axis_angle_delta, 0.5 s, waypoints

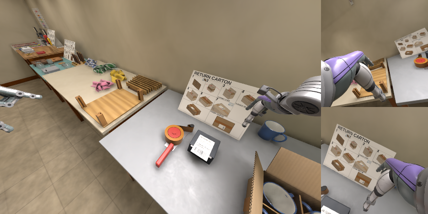R 525 -310 1012, 12 19 -97, 88 -48 1, 72, tips 15 -12 123, 15 106 124, 6 44 74, -10 40 66. L 339 444 1122, 35 -28 -89, -87 24 -42, 66, tips 15 9 124, 15 -100 126, 6 -43 74, -10 -40 66. Base. Head 7 41. Camera 163 11 1339, 75 10 -66, 13 -99 0

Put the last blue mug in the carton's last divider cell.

right position: 6.3 -18.7 -1.6; rotation: 0.12 -0.14 -0.98 28.9; gripper: 7.2; thumb: 0.0 0.0 0.0; index: 0.0 0.0 0.0; middle: 0.0 0.0 -0.1; ring: 0.0 0.0 0.0
left position: 0.0 0.0 0.0; thumb: 0.0 0.0 0.0; index: 0.0 -0.3 -0.1; middle: 0.0 0.0 0.0; ring: 0.0 0.0 0.0
base: 0.0 0.0 0.0
